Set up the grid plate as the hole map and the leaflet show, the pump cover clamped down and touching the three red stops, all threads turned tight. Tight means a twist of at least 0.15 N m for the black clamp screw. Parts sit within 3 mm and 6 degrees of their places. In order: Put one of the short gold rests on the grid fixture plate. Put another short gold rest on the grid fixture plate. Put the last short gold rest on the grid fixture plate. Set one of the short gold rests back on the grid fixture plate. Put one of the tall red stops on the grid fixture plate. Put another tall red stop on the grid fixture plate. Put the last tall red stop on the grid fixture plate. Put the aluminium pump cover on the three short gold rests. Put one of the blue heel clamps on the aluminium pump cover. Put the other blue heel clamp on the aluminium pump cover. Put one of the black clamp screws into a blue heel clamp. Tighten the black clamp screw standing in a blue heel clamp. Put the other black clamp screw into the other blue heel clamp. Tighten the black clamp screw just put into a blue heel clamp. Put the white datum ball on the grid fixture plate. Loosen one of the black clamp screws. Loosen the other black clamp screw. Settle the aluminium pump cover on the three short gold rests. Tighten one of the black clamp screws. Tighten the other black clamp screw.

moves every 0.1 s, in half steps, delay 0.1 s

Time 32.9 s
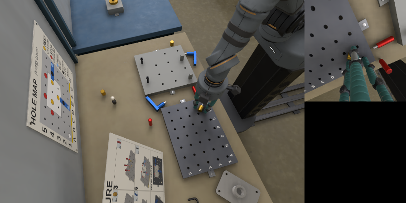C562 R545675339501600501450500587038e562547352

hold
hold
hold
hold
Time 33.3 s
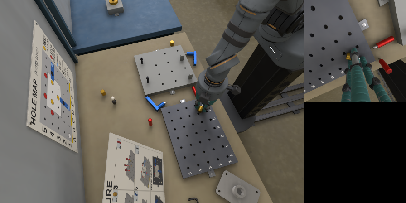C562 R545675339501600501450500587024e562547352

hold
hold
hold
hold
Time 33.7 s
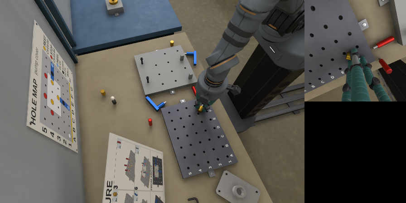C562 R545675339501600501450500587023e562547352

R500482500500498503500
R500464497503492508500
R508458484509476518500
R512462467512464529500
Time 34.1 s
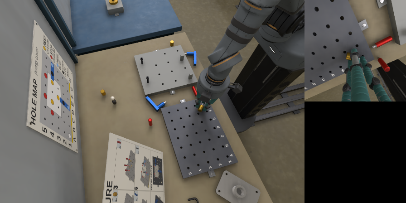C562 R545672339498600501448498585023e566544353

R515470455517458535500e609490447
R518476452522458534500e611504441
R518482452526458536500e603514437
R516484452527456537500
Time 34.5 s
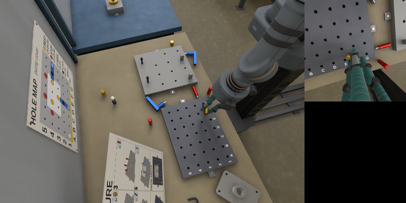C562 R548665331476597508428477566023e585542344

R514488450530456538500
R516490449533458535500
R519492450536460533500
R517492451539462533500
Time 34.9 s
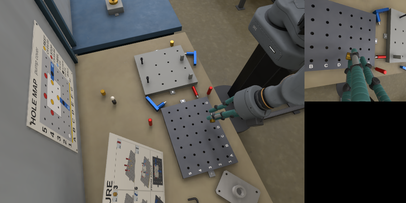C562 R552663321449585515422447533023e602547331

R517494454540466532500
R518496452543468532500
R518498452545468531500
R518498452546470530500
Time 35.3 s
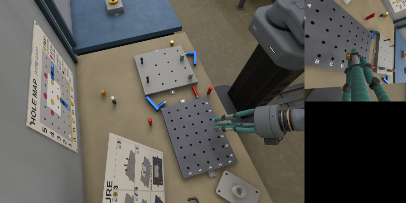C562 R555661311427565522433426495023e615559316

R518500452548476528500
R520502451551478529500
R520504451552480528500
R520506451554484526500
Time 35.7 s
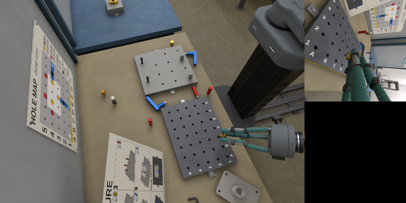C562 R559661300411539526454423456023e626578304

R520510451554488526500
R522516450551490526500
R518524458543492522500
R512532470531494516500
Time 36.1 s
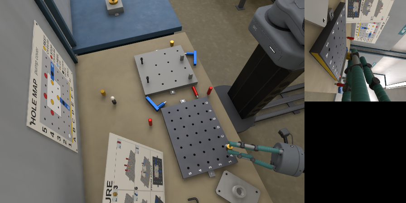C562 R564663289405510528472440425023e634606301

R503524485517496509500
R501510494
hold
hold
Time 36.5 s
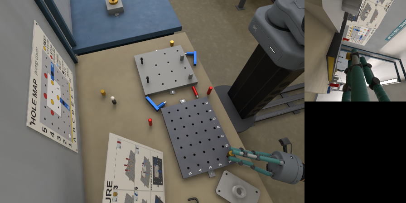C562 R566667286404499527478450416023e635624305

R499504498
R496506498498500501500
R497508500
R500506500
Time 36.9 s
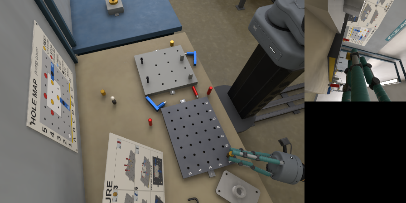C562 R566668285404499526478450417023e635626306

R502508499
R500508500
R499508498
R499508498
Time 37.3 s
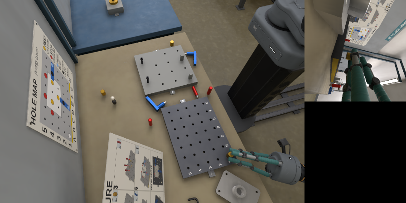C562 R566670285404498526478449417023e635629307

hold
hold
hold
R500506500
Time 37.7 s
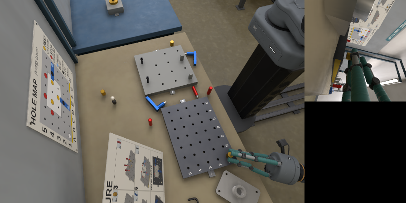C562 R566671285404498526478449417023e634631308

R500510500
R500510500
R500508500
hold
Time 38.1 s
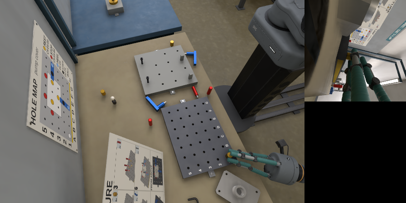C562 R566672285404499526478449417023e634634310

R500502500
hold
hold
R500502500500500500510
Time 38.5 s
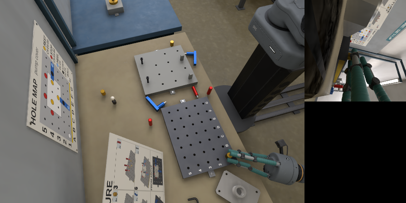C562 R566673285404498526478449417023e634636310

hold
hold
hold
hold
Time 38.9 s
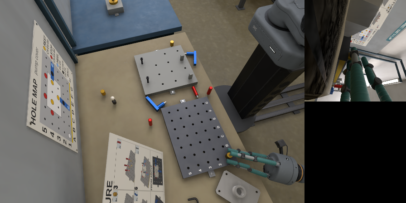C562 R566673285404498526478449417033e634636311

hold
R516500500500500500509
R534500501
R547500504499500498500
R542500502499500496500
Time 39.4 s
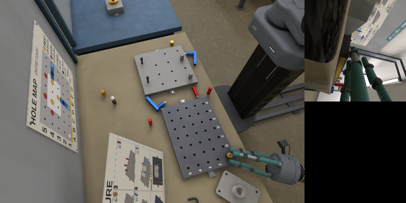C562 R569673285404499526478449417037e636637311

R531492488496500482500
R519486475492502468500
R507480479489502460500
R501482494488502459500e492352471
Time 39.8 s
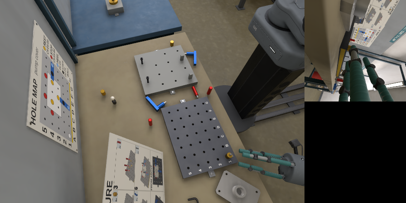C562 R576672283404511526472450418042e641622305

R497484502488502456500
R498484504488502456500
R492486503488502456500
R488488504490502455500
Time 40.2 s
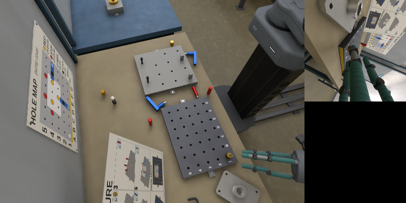C562 R576668282412542523457454422042e637591301

R485488504488500453500
R487490503487500454500
R485492504488500456500
R485494504488500456500
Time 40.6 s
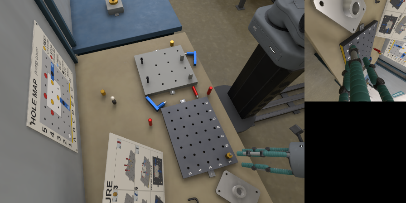C562 R574666283431570518443464426042e626569307

R484494502490500455500
R482494504490500455500
R482494504488500456500
R482496504488500456500
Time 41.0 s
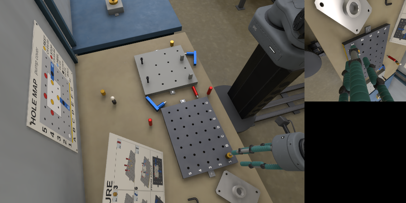C562 R571664284457590512434478429042e611556316

R481496505488500456500
R478498505488498456500
R477502503489498463500
R478508505492498473500
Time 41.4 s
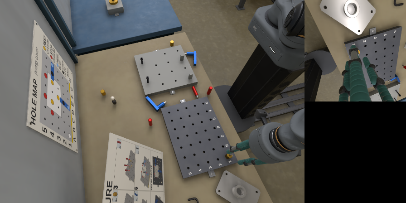C562 R567663285487599503429493430042e594552324

R487510503496498485500
hold
hold
hold
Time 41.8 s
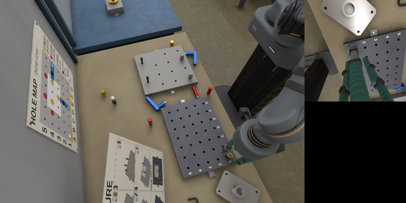C562 R564664286500600499429499429042e586554327

hold
hold
R501516502502500499500
R502532503503500498500
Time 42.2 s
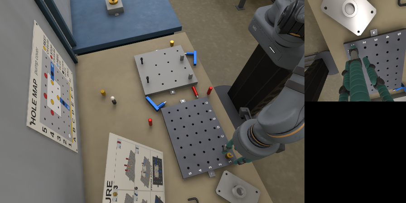C562 R564664286500600499429499429042e586554327

R501538502
R500536500
R500528500
R501518502
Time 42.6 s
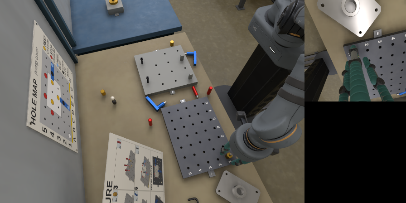C562 R564672286501600501429501430042e584558324

R500508500
hold
hold
R500500500500500500460
